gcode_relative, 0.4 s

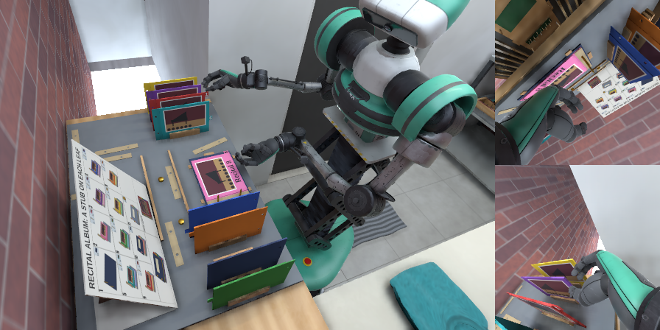R 425 -435 148, 91 -1 -42, -1 -100 -1, 20, tips 15 30 124, 24 64 125, 6 64 125, -10 40 66, -21 39 60. L 422 -59 141, 86 -1 51, -51 0 86, 26, tips 15 -27 124, 24 -67 126, 6 -68 125, -10 -40 66, -21 -39 59. Base. Camera 763 568 868, -34 -58 -74, -91 39 11

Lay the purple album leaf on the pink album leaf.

T1 G91 G1 X23.2 Y1.7 Z-8.3 A-0.2 B0.4 C-0.5 S19.5
T2 G91 G1 X0.0 Y0.0 Z0.0 A0.0 B0.0 C0.0 S25.8
